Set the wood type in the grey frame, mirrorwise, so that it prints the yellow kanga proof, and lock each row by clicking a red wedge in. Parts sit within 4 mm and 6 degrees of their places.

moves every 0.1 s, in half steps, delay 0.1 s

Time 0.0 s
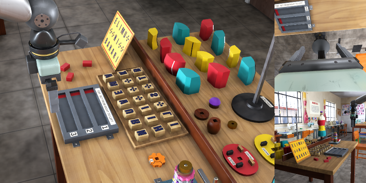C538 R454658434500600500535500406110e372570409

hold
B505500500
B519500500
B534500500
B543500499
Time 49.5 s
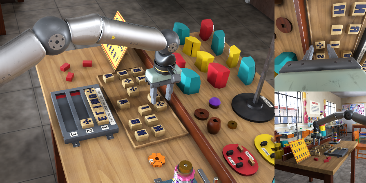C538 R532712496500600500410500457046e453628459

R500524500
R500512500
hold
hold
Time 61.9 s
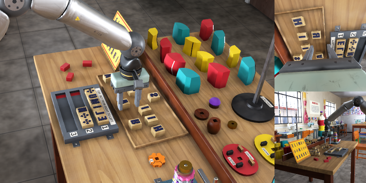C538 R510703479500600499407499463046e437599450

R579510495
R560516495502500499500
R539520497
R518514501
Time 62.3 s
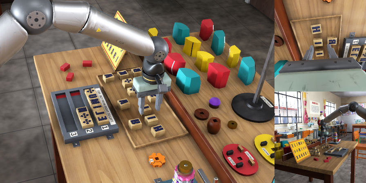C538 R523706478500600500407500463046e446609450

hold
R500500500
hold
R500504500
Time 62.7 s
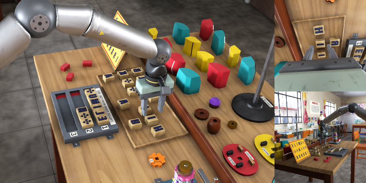C538 R524706478500600500407500463046e447610451

R499524498
R499542498
R500540500
R500524500
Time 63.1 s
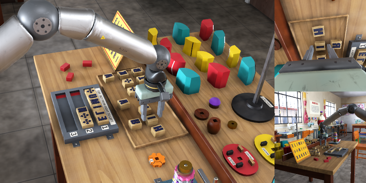C538 R524713478500600500407500463046e448613451

R500512500
hold
hold
R500498500500500500479
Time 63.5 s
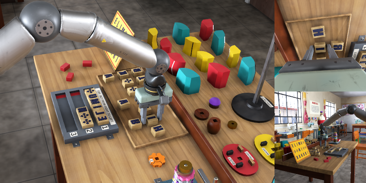C538 R524715478500600500407500463046e449613452

hold
hold
hold
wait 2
R500476500
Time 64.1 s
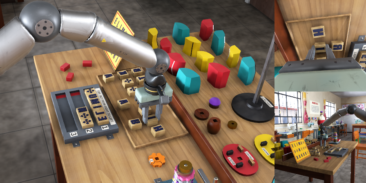C538 R524715478500600500407500463034e449613452

R497454500
R484448503
R467456506500500500500
R443466513500500497500
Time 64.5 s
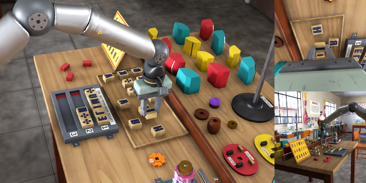C538 R520705479500600500407500463034e443606451

R420480516502502496500
R407490519502502496500
R403496520502500496500
R401500521502500496500
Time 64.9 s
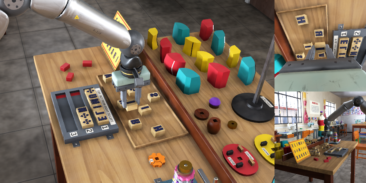C538 R501702483504600502407505464034e429593451

R400500519
R400500519500502497500
R403500520502502496500
R408504520502500496500
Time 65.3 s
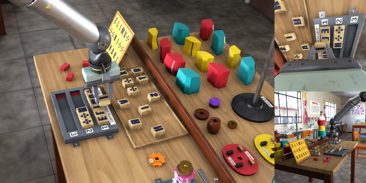C538 R481702487507600502407508465034e418587450

R419508517500500497500
R438514512500500497500
R459516507
R481510505
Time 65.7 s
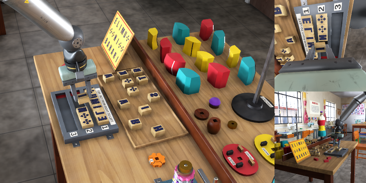C538 R464704490510599503407511465034e407582450

R494504502
hold
hold
R500518500500502500500
R500534500
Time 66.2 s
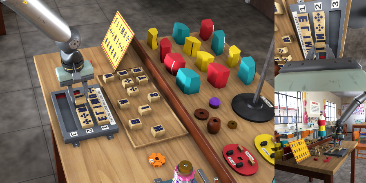C538 R464705490510599503407510465034e408583451

R499530498
R498518494501500502500
R499514496496500511500
R502512496492500519500
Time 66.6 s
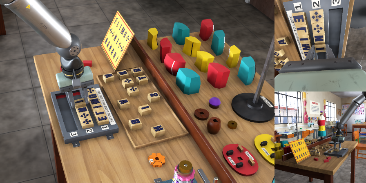C538 R463711490509600503407509466034e411585453

R502512496494500515500
R502506496498500504510
R500504497500500500506
R500502497
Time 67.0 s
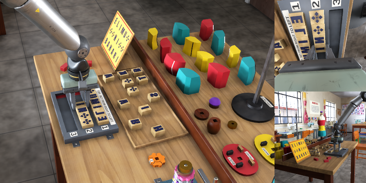C538 R464713489500600500406500465043e415587454

hold
hold
hold
R500478500
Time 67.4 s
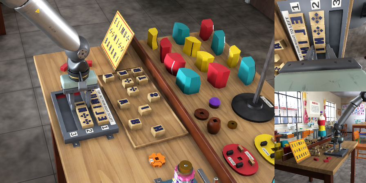C538 R464713489500600500406500465040e415587454

R503456500
R513454507
R529466517500500500506
R554478531e526516510
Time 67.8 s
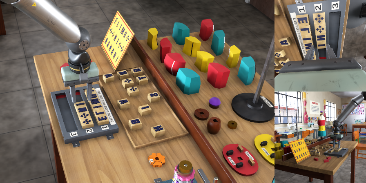C538 R467704491500600500406500465046e413585452

R572486542e543532522
R584494550
R587498553
R590502553
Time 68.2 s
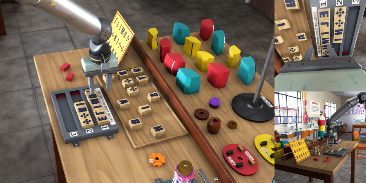C538 R485702501500600500406500465046e423594458

R588502552
R584506550502498499500
R575510545
R556516534
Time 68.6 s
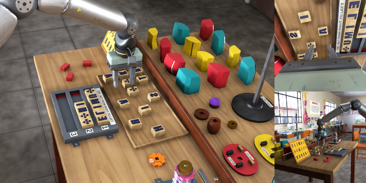C538 R502703511500600500406500465046e432605464

R538520521
R519514511
hold
hold
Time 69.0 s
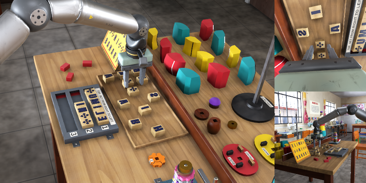C538 R508707515500600500407500465046e439615467

hold
R501524502
R501544502
R500542500
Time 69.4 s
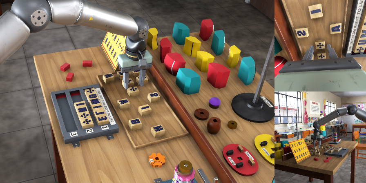C538 R509712516500600500407500464046e440618468

R499524498
R500512500
hold
hold
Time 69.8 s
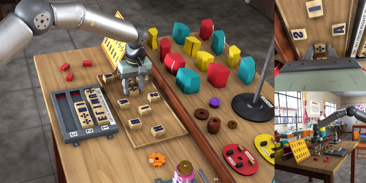C538 R509715515500600500407500464046e440619469

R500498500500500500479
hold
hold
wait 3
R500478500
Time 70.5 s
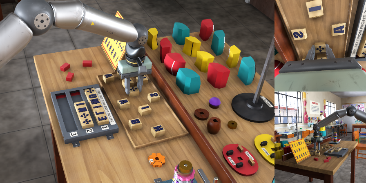C538 R509715515500600500407500464034e440619469

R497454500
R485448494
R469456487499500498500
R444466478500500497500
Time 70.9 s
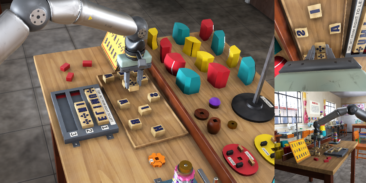C538 R507707515500600500407500464034e438614467

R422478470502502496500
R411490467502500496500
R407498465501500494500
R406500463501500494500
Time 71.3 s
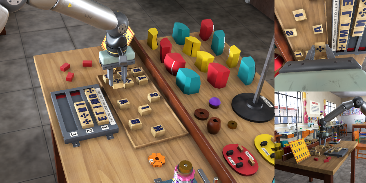C538 R489702508504600502407505465035e422595461

R406500463502500496500
R410504465502500496500
R419508470502500496500
R440512477500500497500
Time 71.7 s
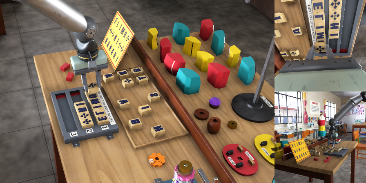C538 R468702500509600504407509465034e409584454

R462516485
R481512492
hold
hold
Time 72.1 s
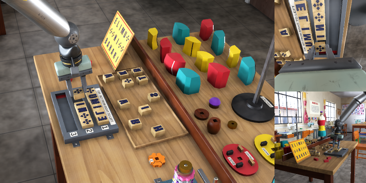C538 R461705497510599503407510465034e406583453

hold
R500518500
R499534498
R497532497
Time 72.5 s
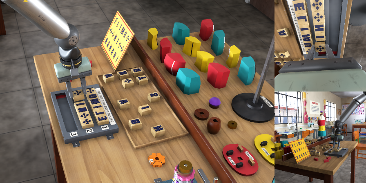C538 R461709497509600503407510465034e408585455

R496518495
R499514496498500510500
R502514496492500519500
R502512496494500515500
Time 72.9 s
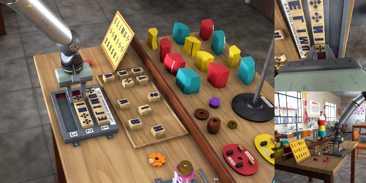C538 R461712497503600501406503465034e412587457

R500506497497500505510
R500506497498500501506
R502504499
hold
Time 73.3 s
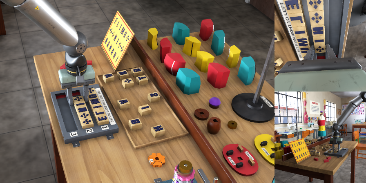C538 R461713496500600500406500465040e414588457

hold
R500500500
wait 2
R500478500
R503456503
R513454510
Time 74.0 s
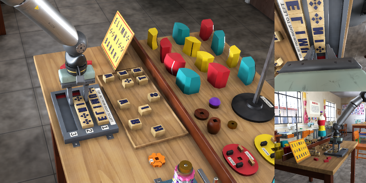C538 R461710496500600500406500465040e412586455

R528466521500500500506
R550478537
R569486550500498500500e541534526
R579496559e550546534
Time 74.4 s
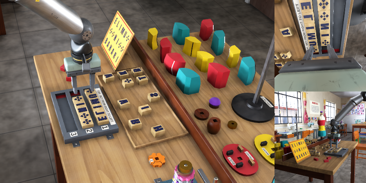C538 R467703501500600500406500465046e413588456

R583500564500498500500e551556541
R584502566e551564541
R583502564e551570538
R579504559502498499500
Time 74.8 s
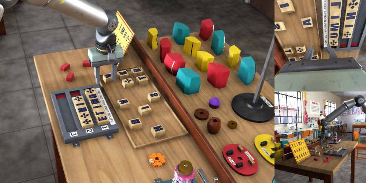C538 R488703517499600500407499464046e428604467

R571510556
R554516541
R534520526
R517512515
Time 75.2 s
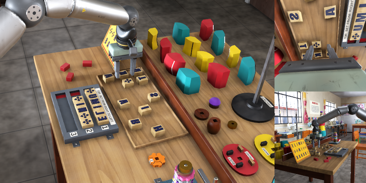C538 R501705526499600500407499463046e435616472

hold
R500500500
hold
R500504500
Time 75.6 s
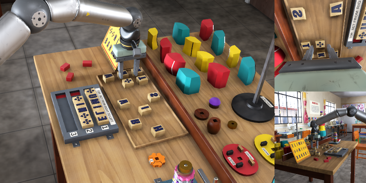C538 R503707528500600500407500463046e437620473

R500522500
R502542499
R502540499499500498500
R500524500
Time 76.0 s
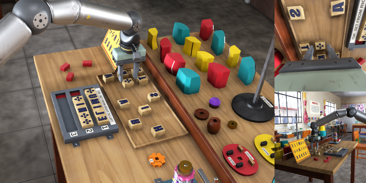C538 R503712528500600500407500463046e438622474

R498512501
hold
hold
R500498500500500500479
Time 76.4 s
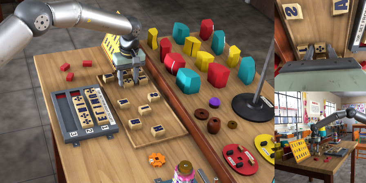C538 R503715528501600500407500463046e438623474

hold
hold
hold
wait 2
R500478500
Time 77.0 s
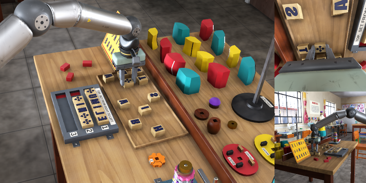C538 R503715528501600500407500463034e438623474

R499454498
R487448493
R470454486502500499500
R446466472500500497500
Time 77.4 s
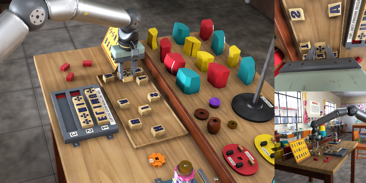C538 R500705526501600500407501463034e434615472

R427478461502502496500
R415490456502502496500
R411496454501502494500
R409500455501502494500
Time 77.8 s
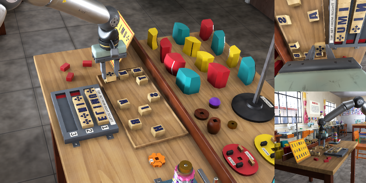C538 R485702518505600502407505464034e424601467

R411502454502502496500
R417504454500500497500
R423508459500500497500
R442514470500502497500
